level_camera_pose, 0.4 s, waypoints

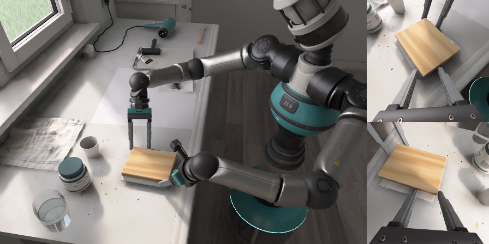R -154 726 675, 0 80 -61, -100 -1 -1, 50. L -45 725 535, -43 80 42, 70 0 72, 51. Camera 756, 0 67 74, 100 0 0
R461681419500580439400499499050 L489681384457580542570500572051

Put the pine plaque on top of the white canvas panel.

R459676422502579439400500497052 L491675381456579543570500572050
